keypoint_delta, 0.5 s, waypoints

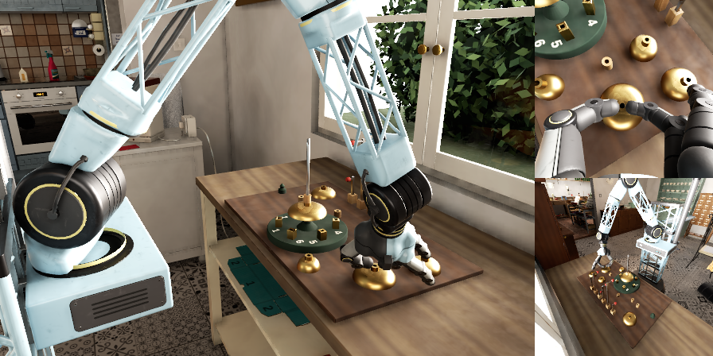R 229 483 783, 8 82 56, 99 -1 -12, 9, tips 0 -19 158, 30 109 169, 0 13 160, -30 108 169. Base. Camera 529, -1 33 94, 100 2 0

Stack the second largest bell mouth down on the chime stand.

R500496499509500501491500503t500509495i500490506m500486492r500488506 B500500500
